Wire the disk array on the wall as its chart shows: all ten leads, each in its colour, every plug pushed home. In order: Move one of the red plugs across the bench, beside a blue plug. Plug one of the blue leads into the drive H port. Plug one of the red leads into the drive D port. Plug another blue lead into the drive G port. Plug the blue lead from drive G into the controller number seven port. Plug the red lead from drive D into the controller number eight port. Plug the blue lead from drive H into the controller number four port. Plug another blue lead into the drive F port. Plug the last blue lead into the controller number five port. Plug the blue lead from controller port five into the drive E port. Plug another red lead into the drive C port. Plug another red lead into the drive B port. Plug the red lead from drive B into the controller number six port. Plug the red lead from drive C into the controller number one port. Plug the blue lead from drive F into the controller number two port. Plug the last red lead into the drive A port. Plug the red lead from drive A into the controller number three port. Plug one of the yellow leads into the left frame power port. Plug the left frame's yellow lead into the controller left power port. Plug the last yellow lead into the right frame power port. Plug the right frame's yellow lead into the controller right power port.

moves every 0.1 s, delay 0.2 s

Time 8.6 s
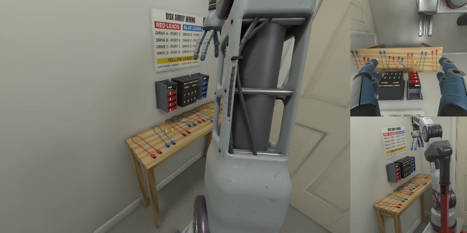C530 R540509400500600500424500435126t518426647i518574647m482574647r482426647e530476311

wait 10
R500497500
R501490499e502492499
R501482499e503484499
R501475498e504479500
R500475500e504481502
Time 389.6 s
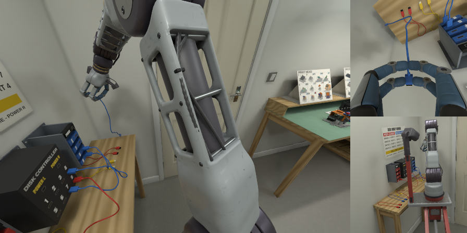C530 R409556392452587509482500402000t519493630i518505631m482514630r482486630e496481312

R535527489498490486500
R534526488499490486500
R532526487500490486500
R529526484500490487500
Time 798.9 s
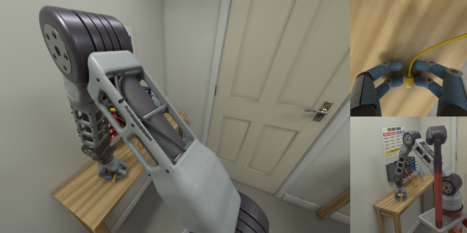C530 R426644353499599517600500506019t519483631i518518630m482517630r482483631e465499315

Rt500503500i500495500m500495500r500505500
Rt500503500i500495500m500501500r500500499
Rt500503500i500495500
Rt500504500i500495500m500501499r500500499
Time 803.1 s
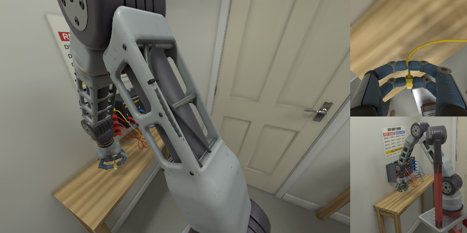C530 R431616352493599511582500558000t519493630i518505629m482514630r482488630e487482305

R516451494498457496500
R517450493498457496500i500476482
R518450493499458496500
R519452494499458496500
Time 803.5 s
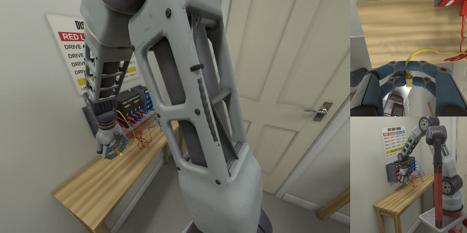C530 R438595349493600503534499594000t519495629i518504629m482514630r482488630e501475296

R520454498500457496500i500476481
R522460507500457496500m500473481
R524466517501458497500
R527473527501458497500
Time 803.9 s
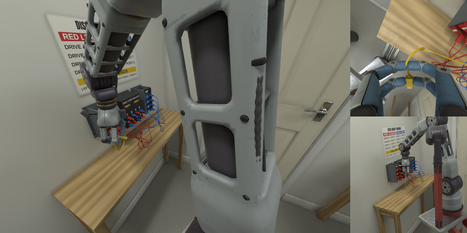C530 R446575347497600500474500597000t519495629i518504629m482514630r482488630e511471289

R529477534501457498500
R529480539502457498500
R528482541502458498500
R522486542502458498500
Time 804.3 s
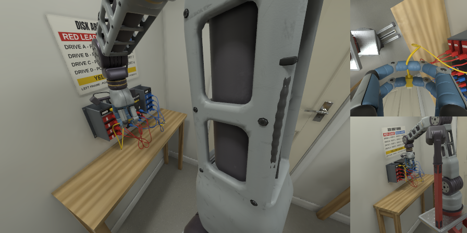C530 R457564359500600500424500565000t519495629i518504629m482514630r482488630e514471289

R514492543502458499500
R503500544502457499500i500475481
R493507546502457499500
R485513547502458499500
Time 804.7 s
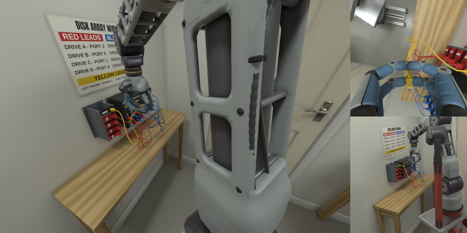C530 R466559376500600503401500510000t519494629i518505629m482514630r482488630e512473298

R482516546502459500500
R480522542502459500500
R479527538501459500500
R478532532501463500500
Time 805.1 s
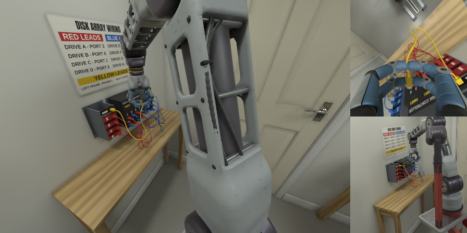C530 R460565395499600504412501452000t519494629i518505629m482514630r482488630e504480314

R477535526501468501500
R478531519501476501500
R480525515500484501500
R485515510500492501500
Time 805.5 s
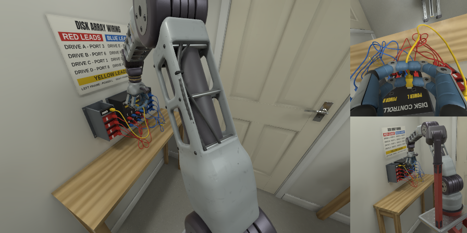C530 R451578408496600504446501416000t519494629i518505629m482514630r482488630e496489327

R491508506
R496502502
R499501500501500500500
hold
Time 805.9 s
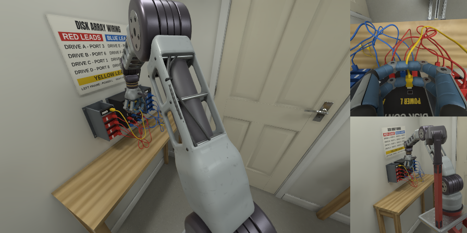C530 R445584412495600503455501411000t519494629i518505629m482514630r482488630e493493331

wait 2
R500500500
hold
R498500501
R496499502
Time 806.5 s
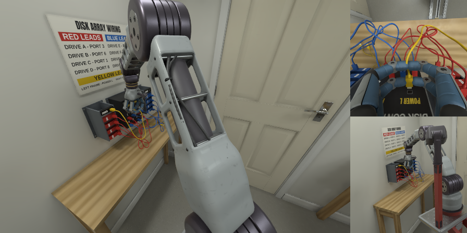C530 R445584412495600504455501411000t519494629i518505629m482514630r482488630e493492331

R494499503
R494499502
R495500502
R496499502
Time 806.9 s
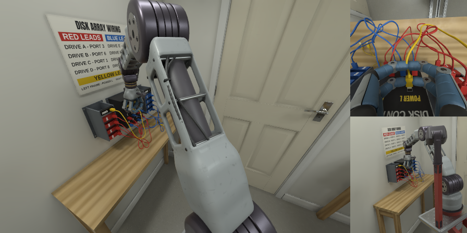C530 R443584413496600504455501411000t519494629i518505629m482514630r482488630e492493332

R497500502
R497500501
R496500502
R495500502
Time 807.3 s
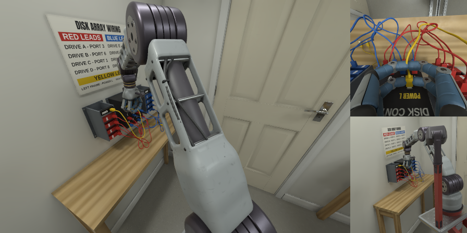C530 R442583413496600504455501411000t519494629i518505629m482514630r482488630e491494333

R495500503
R494500503
R492500504
R491500505
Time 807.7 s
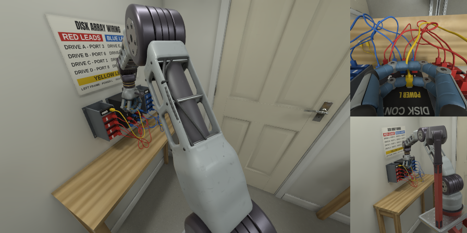C530 R441583414496600503455501411000t519494629i518505629m482514630r482488630e490495333

R491500505
hold
R496500502
R497500501
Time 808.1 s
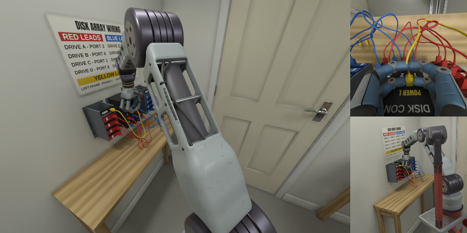C530 R440584414496600503455501411000t519494629i518505629m482514630r482488630e489496334

R498500501
hold
hold
R500500500
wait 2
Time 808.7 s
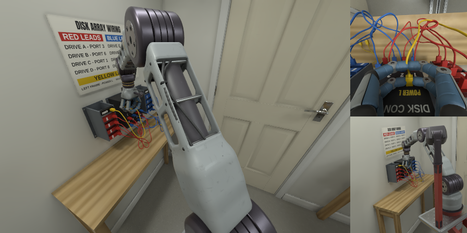C530 R440583414495600504455501411000t519494629i518505629m482514630r482488630e490495334

hold
R500500500
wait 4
Rt499512491i500480485m500477484r500522485
Rt499501497i500494495m500488493r500510494
Rt500491500i500509500m500501499r500498499
Rt500489501i500514502m500504500r500494500
Rt500489502i500516504m500505501r500493501
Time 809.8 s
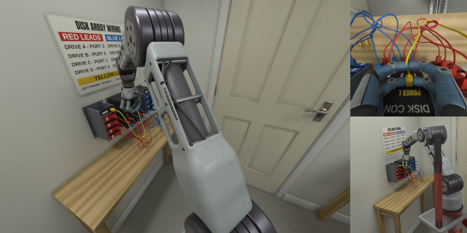C530 R440583414495600504455501411000t518492629i518504628m482514630r482488630e490495334

Rt500495501i500510502
Rt500499500i500503500r500498500
Rt500501500i500499500m500500499
R499499500m500499500r500501500
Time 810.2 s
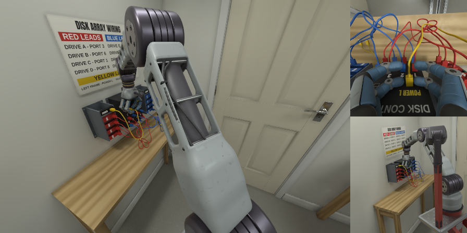C530 R440583414495600504455501411023t518481631i518520631m482518631r482481631e490496334

R499498500
R499496500
R501493500
R503491499
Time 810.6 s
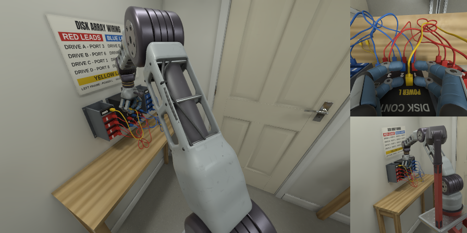C530 R440583414495600504455501411020t518482631i518518631m482518631r482482630e490495333

R504489498
R504490498
R503493498
R502497499
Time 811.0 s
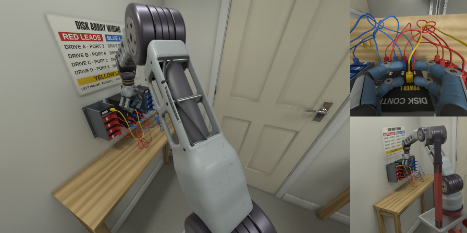C530 R441579414495600504455501411020t518482631i518518631m482518631r482482630e491494332

hold
hold
R503492499499502500500
R508482498499504500500
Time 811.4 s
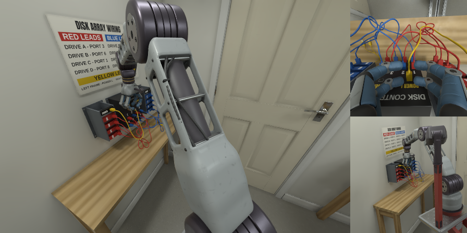C530 R442578413495600504455501411020t518482631i518518631m482518631r482482630e491493332

R516470495499510500500
R521464494499514500500
R521469494499514500500
R516480496499511500500
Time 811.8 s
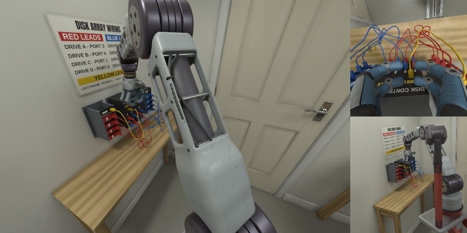C530 R447567412496600503444500417020t518482631i518518631m482518631r482482630e496489328

R508491498500507500500
hold
hold
hold
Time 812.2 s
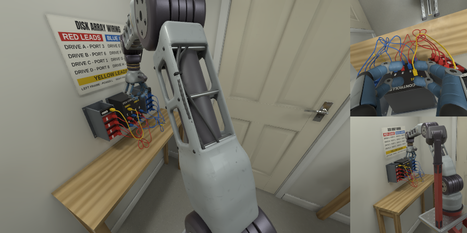C530 R452561411496600504435500424020t518482631i518518631m482518631r482482630e498487325

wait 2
B505502493
B513505481
B523510466
B532515453
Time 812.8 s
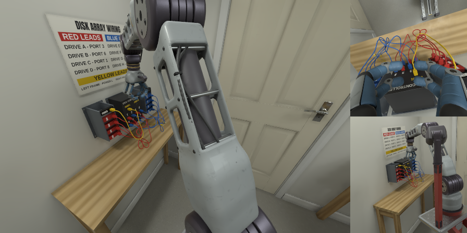C530 R451561411496600504436500424020t518482631i518518631m482518631r482482630e498487327

B539520442
B545524433
B548529426
B549533422
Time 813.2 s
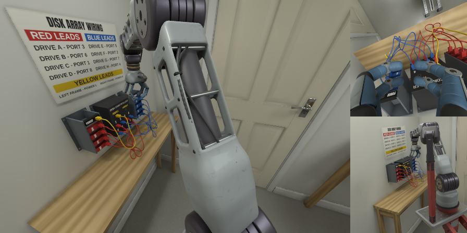C530 R452562411496600503435500424020t518482631i518518631m482518631r482482630e498487328

B548536421
B544538423
B539538427
B534536434
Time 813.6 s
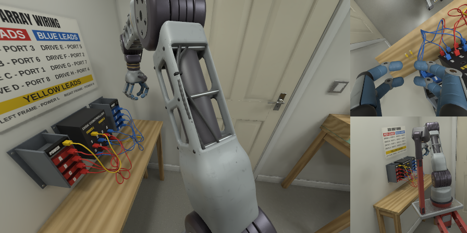C530 R452562411496600503435500424020t518482631i518518631m482518631r482482630e498487327

B527532443
B520526456
B513518469
B507511483
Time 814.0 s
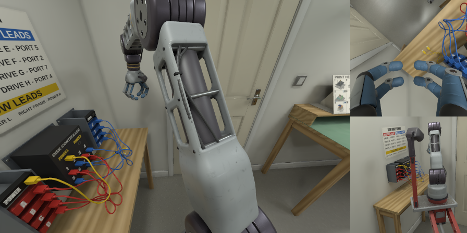C530 R452562411496600503435500424020t518482631i518518631m482518631r482482630e498487326

hold
hold
hold
hold
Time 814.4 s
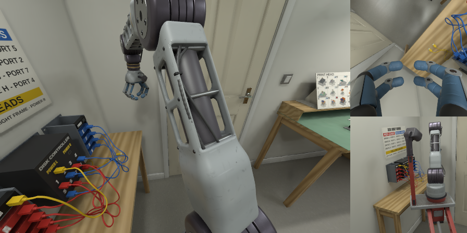C530 R452562411496600503435500424020t518482631i518518631m482518631r482482630e498487325

hold
R499506499500504500500
R497513498499510499500
R495526497498520498500
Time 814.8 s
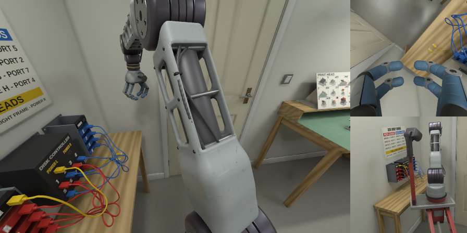C530 R451562410496600504434500425020t518482631i518518631m482518631r482482630e498487325

R493537497497528497500
R490547496495536497500
R488553495494541498500
R488556496494543498500
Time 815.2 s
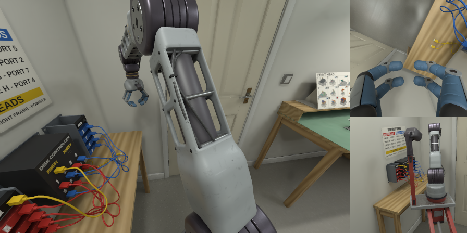C530 R448579409500600498408500461020t518482631i518518631m482518631r482482630e494491329

R488555496494543499500
R486555494493544500500
R485552491491544502500
R483551488490545504500
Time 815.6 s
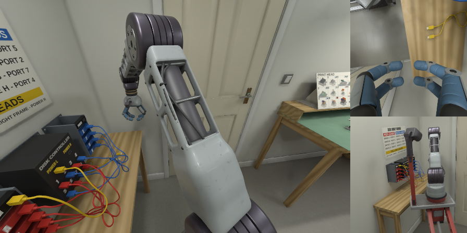C530 R443599407499600490401500515020t518482631i518518631m482518631r482482630e488500338

R483549485490545506500
R481547481491542508500
R481545479492538509500
R481540478494531508500
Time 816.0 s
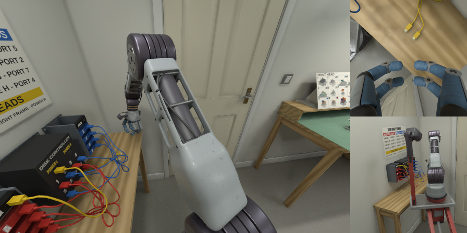C530 R435620400482597482428500570020t518482631i518518631m482518631r482482630e485506343

R482533479496523507500
R485523483498515505500
R491514489499509503500
R496506495
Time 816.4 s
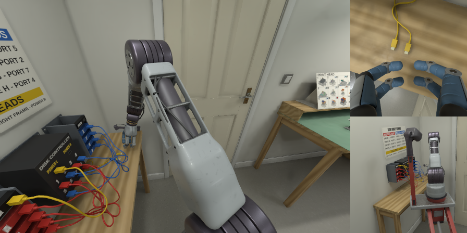C530 R428634392468593484457500590020t518482631i518518631m482518631r482482630e483509344

R499502498
hold
hold
hold
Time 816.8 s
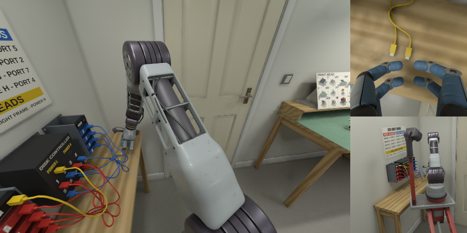C530 R426636391466593485460500592020t518482631i518518631m482518631r482482630e482509344

R494501498499501501500
R487503495499502502500
R477507490499504504500
R471510486498505505500
R473512488498505504500
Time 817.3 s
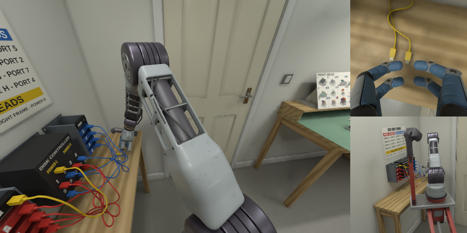C530 R421637389463592485463500593020t518482631i518518631m482518631r482482630e480510344

R479511492499503503500
R487509496
R494506498
R498503499
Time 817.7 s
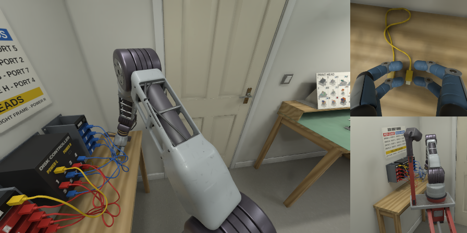C530 R412641385458590485467500595020t518482631i518518631m482518631r482482630e475514344

hold
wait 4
R501501500
hold
hold
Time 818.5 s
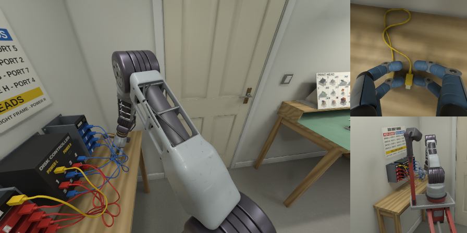C530 R412642385458590485467500595020t518482631i518518631m482518631r482482630e474514344

hold
Rr500499501
Rt500503500i500496500m500496500r500503501
Rt500505500i500495500m500495500r500504501
Ri500495500m500494500r500505500
